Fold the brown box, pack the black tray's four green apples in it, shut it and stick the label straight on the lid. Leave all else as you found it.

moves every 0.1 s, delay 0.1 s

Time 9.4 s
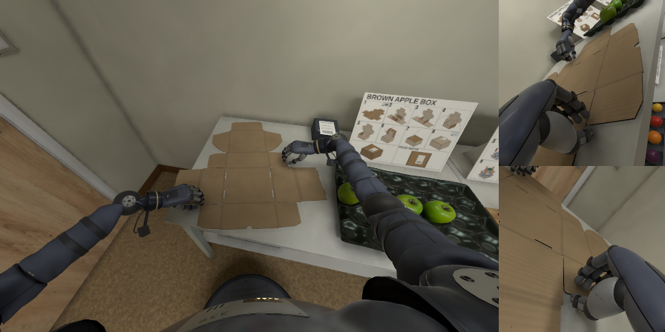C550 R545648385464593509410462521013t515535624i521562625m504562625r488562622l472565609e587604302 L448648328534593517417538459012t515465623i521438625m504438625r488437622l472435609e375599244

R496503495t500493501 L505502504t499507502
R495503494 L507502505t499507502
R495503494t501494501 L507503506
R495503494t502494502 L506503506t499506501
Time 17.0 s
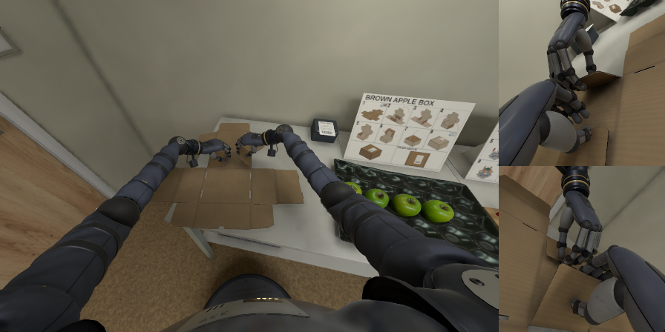C550 R492640392467594511410465526021t512528624i521565625m504564625r486574624l472560609e560604312 L470645389534592518418538458011t514463623i521438625m504438626r488437621l472435609e416599298

Rt507538484r502489497 Lt502507502
Rt506537485r501490497 Lt502508502
Rt506535486i499482494m500490496r501491497 Lt502509502
Rt506533488 Lt502510502
Rt506531489i499484495m500491497r501492498 Lt502511502
Rt505529490i499485496r501493498
Rm500492498 Lt502511503
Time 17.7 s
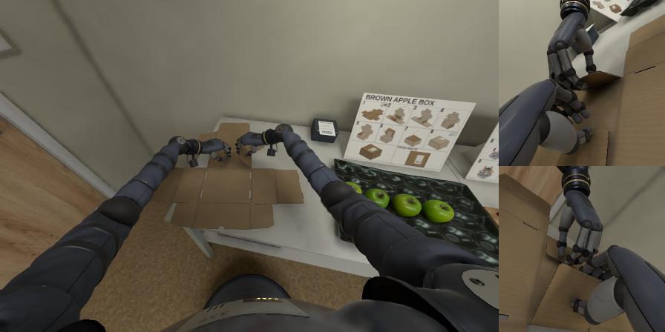C550 R492640392468594511410466526021t512529624i522565625m505564625r486574623l472560609e560604312 L470645389534592518418538458012t514465623i521438625m504438626r488437621l472435609e416599298

Rt505528491 Lt502512503
Ri499485496r501494498 Lt503512503
Rt505527491 Lt503513503
Rt505526492i499485496m500492497
Lt503514503
Rt505528491m500491497
Lt503514502
Rt505529490i498484495 Lt503514502
Lt503515502
hold
Rt506530490i499483495m500490497
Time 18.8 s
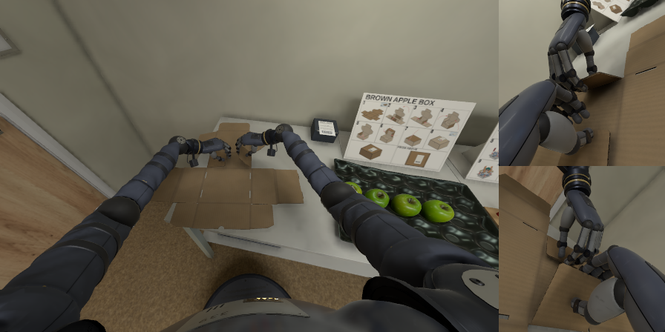C550 R491640392468594511410466526021t512529624i521566625m504565625r486576623l472560609e560604312 L470644389534592518418538458014t515467624i521438625m504438626r488437621l472435609e416599298

R500526499t506531489i499482495 L498509502t503515503
R500514499t506532488e505506494 L497496502e491496499
R502498499 L496481501t503515503e483491500
R507478498 L491464499e477488498
R515464494501499504500t507522492i500488496r501496499 L485455493500501500500t500501500
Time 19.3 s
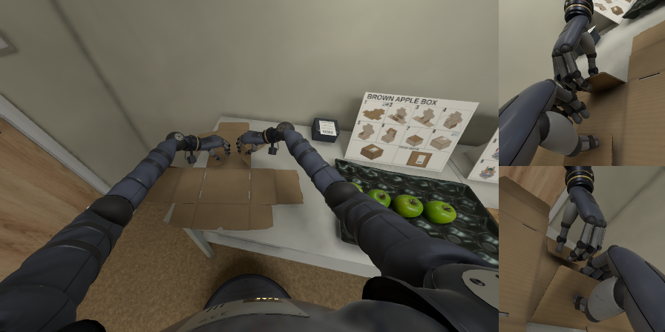C550 R493635389467594510410465527000t513544620i520556623m504560624r487570621l472560609e565603309 L469636386533593517418537457029t517482627i521438625m504438626r488437621l472435609e410596295

R530465489t504504499i500497499m500496498l500499500 L472462484500502500500t499494499
R543477483500498502500t502497502i501501501m500498500r500500501 L462477475500502500500t498489498
R544491474t501496502i500502501m500499500 L463492466500502500500t498489498
R538501466t500496502l500498500 L469502459t499492499
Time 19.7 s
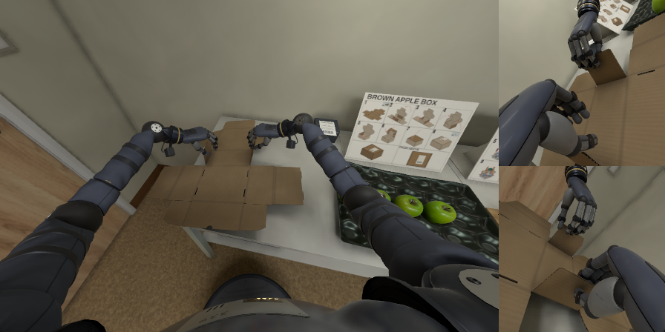C550 R509624382464593510410463524002t514541622i521557624m504558624r487569622l472559609e580604304 L454624376533593517416537460020t516473625i521438625m504438626r488437621l472435609e395594286

R531510458500499500500t501499500r500499500 L478510453t499496499
R525515453t501492502i500505501m500504501r500494500l500506500 L485514451e470505457
R522518453 L488517450
R521518453 L489518450499501500500
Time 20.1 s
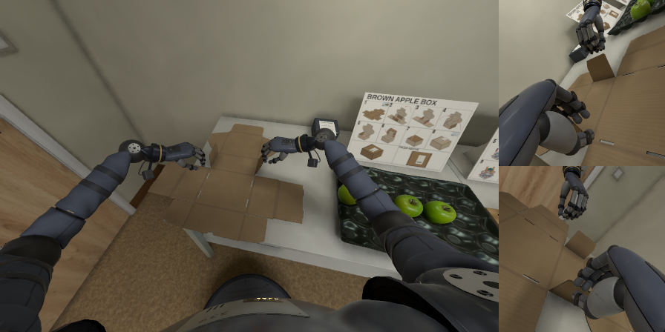C550 R521630362464593510410463524012t515534624i521561625m504561625r487565622l472562609e596610286 L446630355533593517416537460016t515469624i521438625m504438626r488437621l472435609e381597267

R521518453 L489518450
R521518453 L488518450
R521518453 L488518450
R520517454 L489517452e483484459
